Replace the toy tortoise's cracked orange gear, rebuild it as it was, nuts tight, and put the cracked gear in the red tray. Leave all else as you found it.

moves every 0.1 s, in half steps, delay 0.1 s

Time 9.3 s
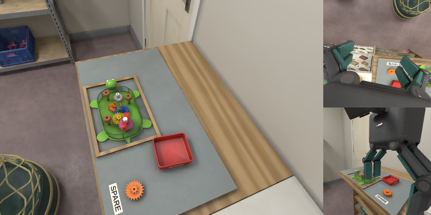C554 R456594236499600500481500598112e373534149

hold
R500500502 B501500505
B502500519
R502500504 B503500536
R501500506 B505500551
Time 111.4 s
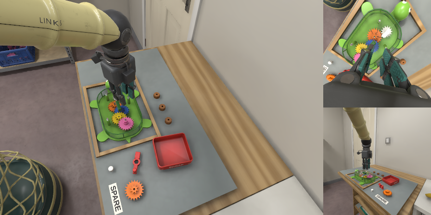C554 R473616349500600500572500569026e413503262

R479522486500560500500e467478529
R492518495500534500500
R498504498
hold
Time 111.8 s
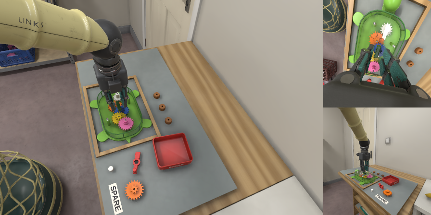C554 R470620346500600500593499537026e404497267

hold
hold
R498516502
R498530500
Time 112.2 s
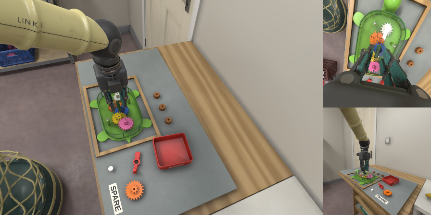C554 R470620346500600500593499538026e404497267

R500528500
R500514500
R498504498
hold
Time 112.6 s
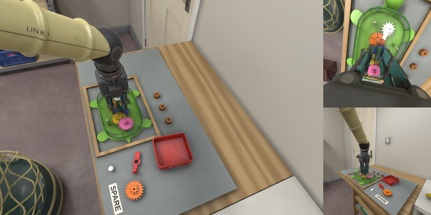C554 R469625346500600500593500538026e406498269

hold
R500500502500500500474
hold
hold
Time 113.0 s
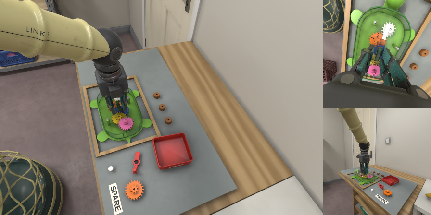C554 R469625346500600500593500538018e406498269

hold
hold
hold
R500484500
R500470500
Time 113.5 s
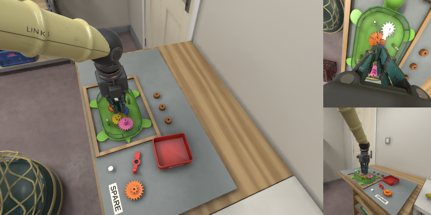C554 R469625346500600500593500538012e406498269

R498460500
R498456500e489490485
R500450500e488490483
R500450500e487488487
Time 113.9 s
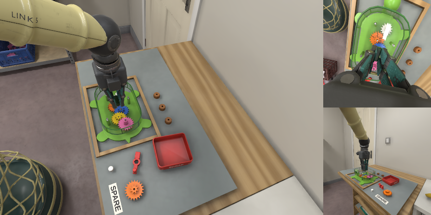C554 R469616346500600500592500538012e403496267

R498468500
hold
R500500500
hold
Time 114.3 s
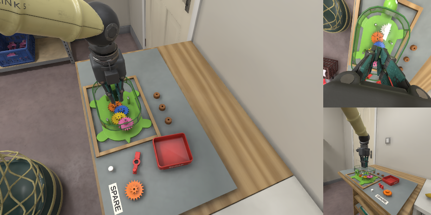C554 R469611346500600500593500538012e401494264

R499496506
R507488529
R519480556
R528484585e520526564
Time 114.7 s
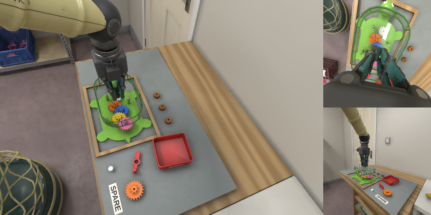C554 R471609350500600500593500538012e402495266

R532494606e528540581
R535500612500500500500e530546589
R537500612e529550591
R535498612e525554591
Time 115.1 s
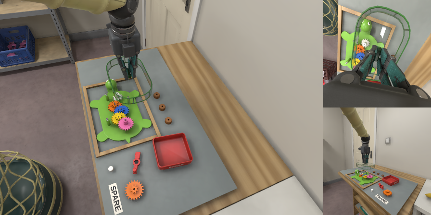C554 R478608372499600499592501538012e407503283

R535500614e523562591
R535502612e523568591
R536508610e523578593
R534526606e521588590
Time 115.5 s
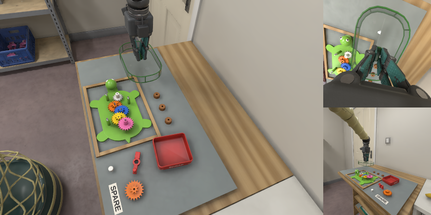C554 R486608397499600499592501538012e413516304

R531548595e522594585
R522570564e518576560
R513580533e515552534
R505562511e511530513
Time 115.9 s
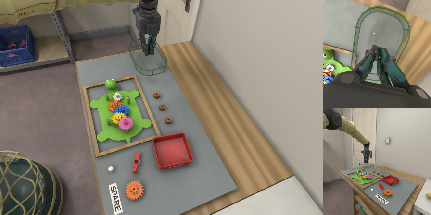C554 R491620414499600499592501538012e417536321

R502538502e506512503
R500518498e504504498
hold
hold
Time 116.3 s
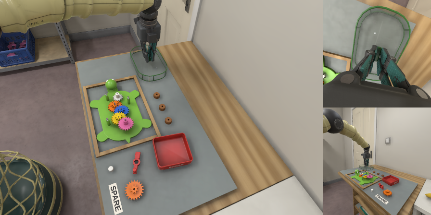C554 R492627415500600500592500538012e419540323

hold
R498502500500500500510
hold
hold
hold
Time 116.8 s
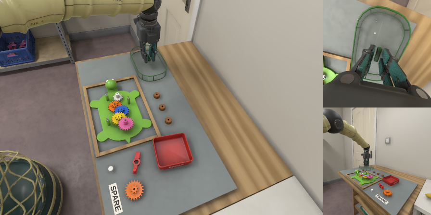C554 R492628415500600500592500538022e419540323

R500490500
R500478500
R497462488500498500500
R493446467500496500500
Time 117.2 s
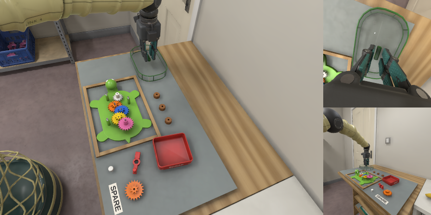C554 R492625415500600500592500538022e419539323

R490446439500494500500
R484466412500492500500
R482488396500492500503e497426407
R481496390500492500503e497434403
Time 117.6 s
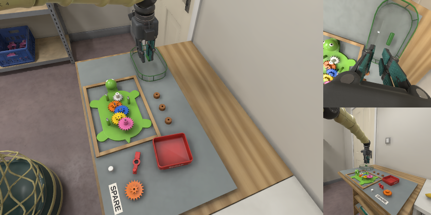C554 R489616400500600500590499543022e416526312

R481498388498490502500e493440407
R479498389498490502500e493448411
R481500390498492500500e491454409
R483500388500492502500e489460408
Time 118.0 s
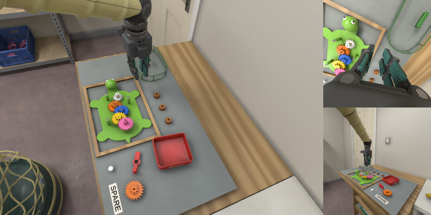C554 R485616376501600500587499549025e415512291

R483498388500492502500e489462410
R481498390498492502500e487466410
R481500390498492500500e485472410
R481500390498492500500e483476410
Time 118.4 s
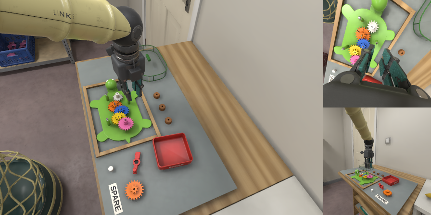C554 R481616354500600501584499554025e412503271

R485506404498492502500
R489520431498492502500
R494524459
R498512484
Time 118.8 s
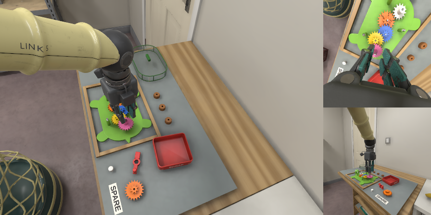C554 R477618334500600500581500559025e409500254

hold
R500500498
hold
R500500502
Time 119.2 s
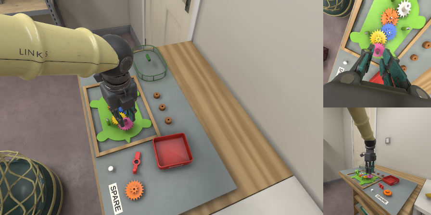C554 R477619331500600500581500559025e409500253

hold
hold
hold
R498512502
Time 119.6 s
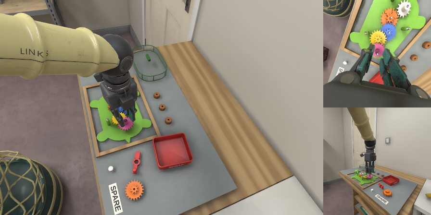C554 R477619331500600500581500559025e409500253

R500524504
R500530504
R500526502e512510503
R498518500
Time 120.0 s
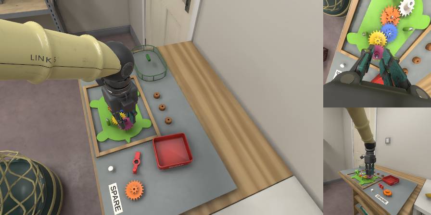C554 R477625332500600500581500559025e411501255

R500510500
hold
R500500502
R500500500500500500482
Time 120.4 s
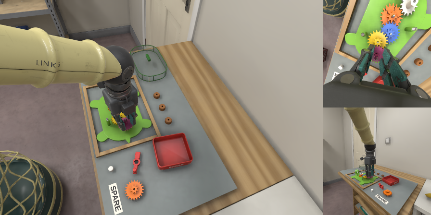C554 R477627332500600500581500559025e412502255

hold
hold
R498498502
hold
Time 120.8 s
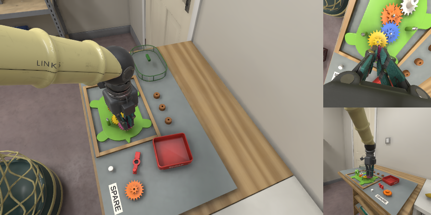C554 R477627332500600499581500559011e412502255

R500498502500500500496
hold
hold
hold
R498484502
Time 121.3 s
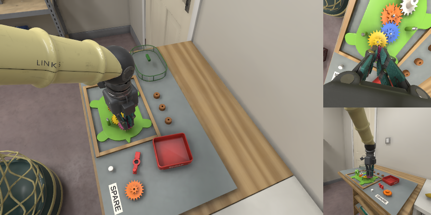C554 R477627332500600499581501559010e412502256

R498468502
R498456500
R498458500
R498472502e493494487
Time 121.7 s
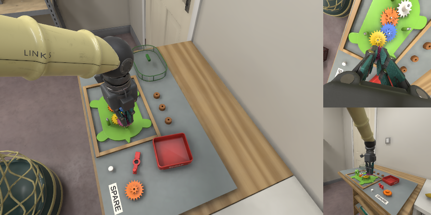C554 R477620332500600500581500559010e410500254

hold
hold
hold
R526488504
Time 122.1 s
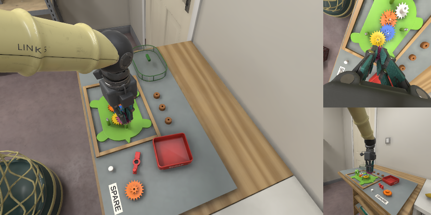C554 R477618332500600500581501559010e409500253

R555478511
R582484520
R600496526e551546531
R608500527e557556536
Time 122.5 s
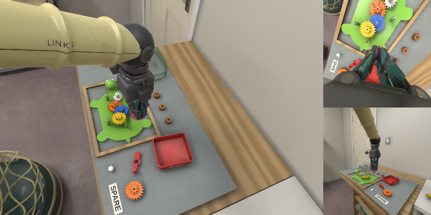C554 R491614335499600499581501559010e413503256

R610502525e554558541
R608506527e554564545
R606514528e553572549
R598534526
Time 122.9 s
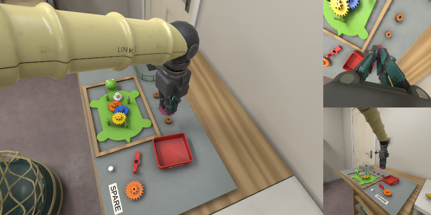C554 R511615340499600499581501559010e426517265

R584556520
R555572513
R525574506
R506556503
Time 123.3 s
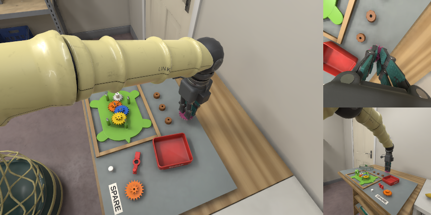C554 R530628344499600499581501559010e437534276

R498534502
R498514502
hold
hold
R500500500500500500510
